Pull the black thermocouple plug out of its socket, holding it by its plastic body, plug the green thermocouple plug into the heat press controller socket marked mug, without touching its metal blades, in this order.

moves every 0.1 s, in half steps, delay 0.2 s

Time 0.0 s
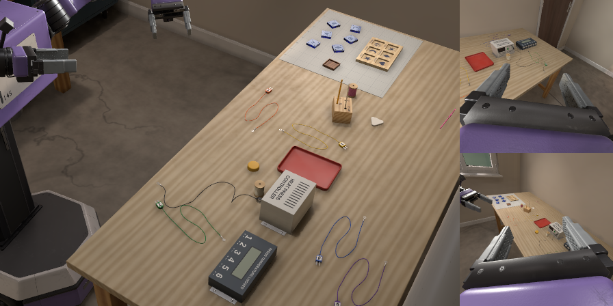C543 R416700541592518536540469414094e303729480 L467740636520529407402503480094e391752731

hold
B505500502
B517500508
B533500515
B547501522
B557501526
L507504500 B560502528
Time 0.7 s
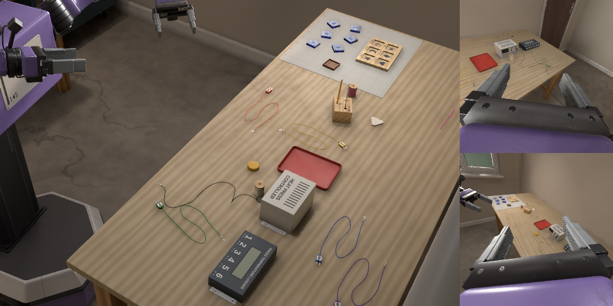C543 R424700540591518538542468415094e312729477 L473740636523529407403504478094e394752730

B557501525
B547501521
B533500513
L493496500 B516500508
hold
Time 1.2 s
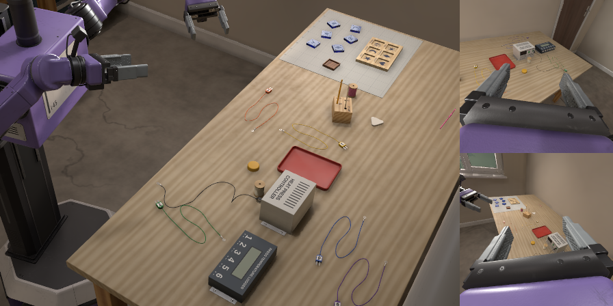C543 R457701538587519546549469419094e349729467 L498741638530530409405503469094e409752725

hold
hold
hold
hold
hold
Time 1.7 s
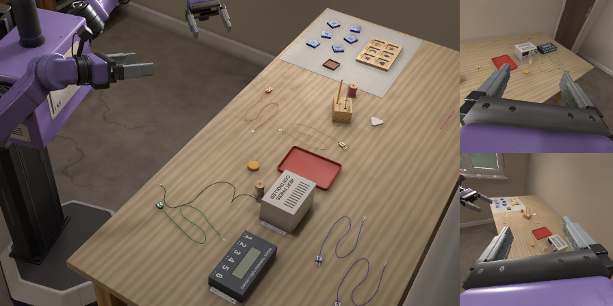C543 R458700539587518546550468419094e355729465 L498740639531529410405504469094e411752725

hold
R536516495503510505460
R579534489505520509460
R614552485508528514460
R621558485508532514486
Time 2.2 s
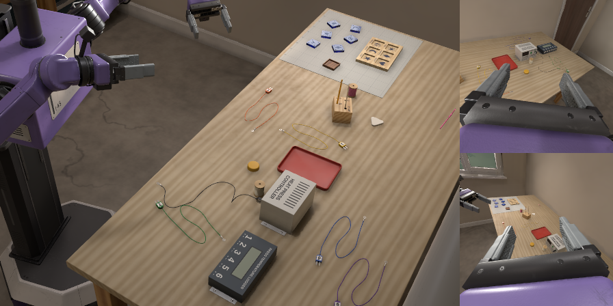C543 R461701538588519544548470418068e355729465 L498740639531529410405504469094e411752725

R616564485510532513500
R609570488510534513500
R604578488510534513500e587468526
R602584492510534513500e591476528
R597590492510534513500e593484532
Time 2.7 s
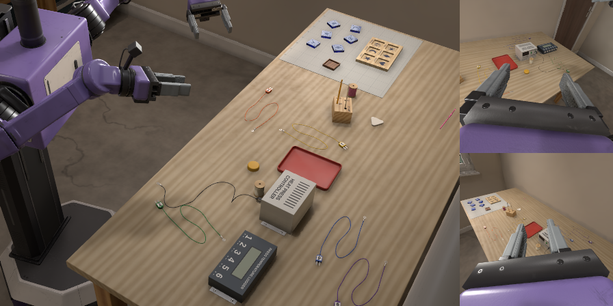C543 R486714535593526526531479407040e370718468 L499740639531529410405503469094e411752725

R589596494511536515500e593488536
R581602497509536516500e593494541
R574608496509536516500e596502546
R568612497509538516500e593508548
R561618497512540516500e590512552
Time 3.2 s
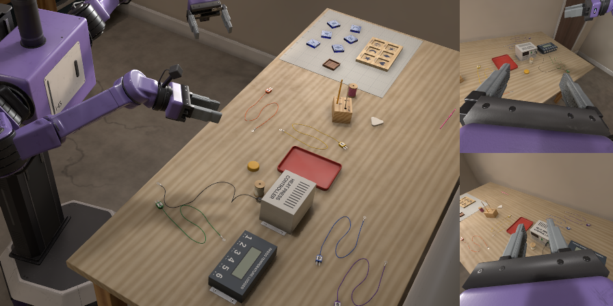C543 R505734534593535504509488401040e389714475 L499740639531529410405503469094e411752725

R550620499512540516500e588518555
R544622500512540516500e583522558
R533620501510540517500e578530559
R526620501511540519500
R517616502511540519500
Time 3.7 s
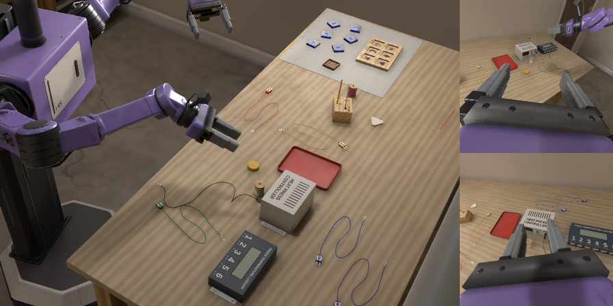C543 R517758533587547482482496402040e407717486 L499740639531529410405503469094e411752725

R511614503510540517500e561536562
R505612504510542517500e557544562
R501604506512538516500
R500574504509528511500
hold
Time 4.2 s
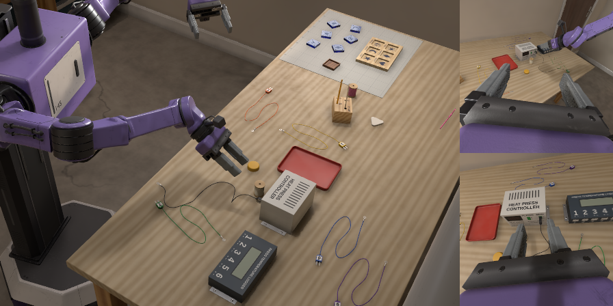C543 R521783534572559463454499411040e421724498 L499740639531529410405503469094e411752725

hold
hold
hold
hold
R500500500
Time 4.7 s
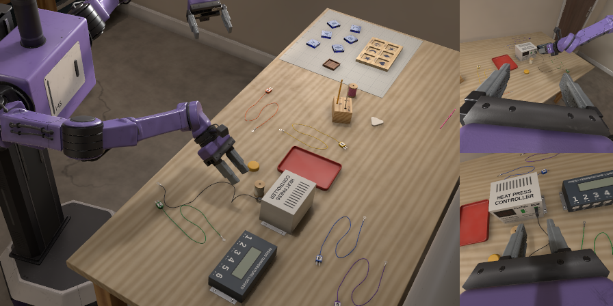C543 R521790534566563459447500415040e425728504 L499740639531529410405503469094e411752725

R509508492500500500486
R527524482
R543538470
R551548468e515542514
R546544468500498500500
R536536474
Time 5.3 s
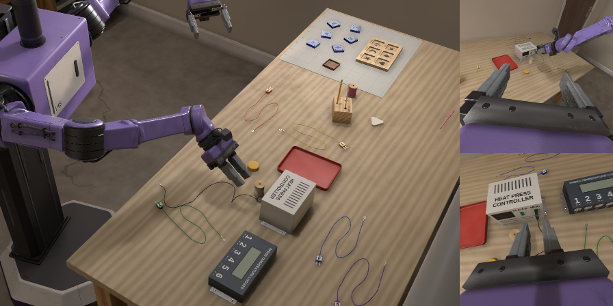C543 R524792532566563458446500416026e427731505 L498740639531529410405503469094e411752725

R528526481
R524522486
R519520489
R516514491
R509508495
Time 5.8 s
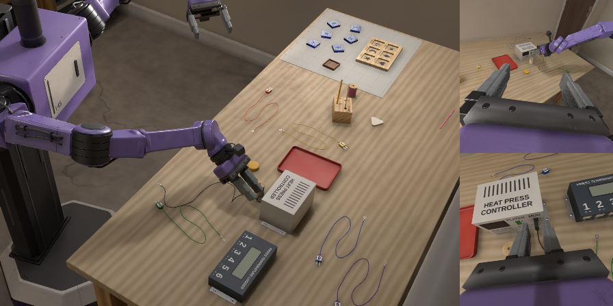C543 R532800527566563459447500415026e429737508 L499740639531529410405503469094e411752725

hold
hold
hold
R500500500500500500474
hold
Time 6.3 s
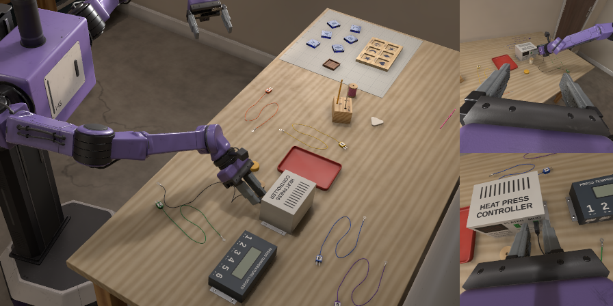C543 R534802526566563459447500415026e429739509 L499740639531529410405503469094e411752725

hold
R500500500
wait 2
R495500503
R488500507
R481500511
R474500515
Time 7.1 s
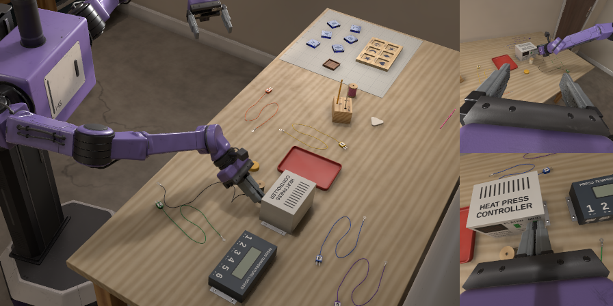C543 R534802526566563459447500415007e429739509 L499740639531529410405503469094e411752725

R470500520e497498490
R469500518
R481500511
hold
hold
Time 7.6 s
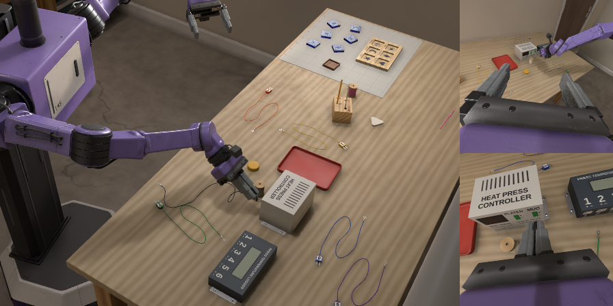C543 R529802529566563459447500415007e429737507 L498740639531529409405503469094e411752725

hold
hold
hold
R493524511
R488546523
R484560528
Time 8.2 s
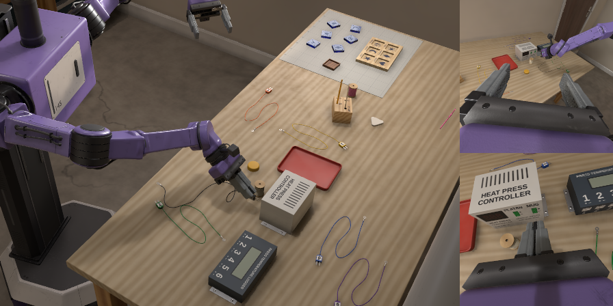C543 R528802529566563459447500415007e428737506 L499740639531529410405503469094e411752725

R488554523
R492542514e506526510
R496530505
hold
R499508498500500500519
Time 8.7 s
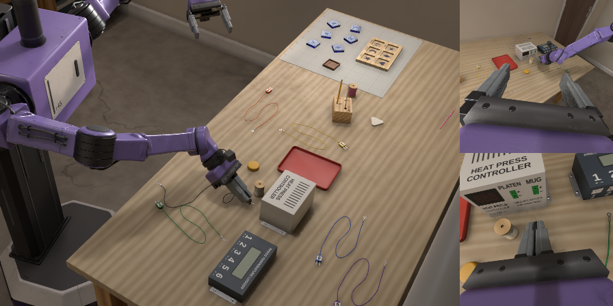C543 R526812534566563459447500415007e430741510 L499740639531529410405503469094e411752725

R500502500
hold
hold
hold
hold
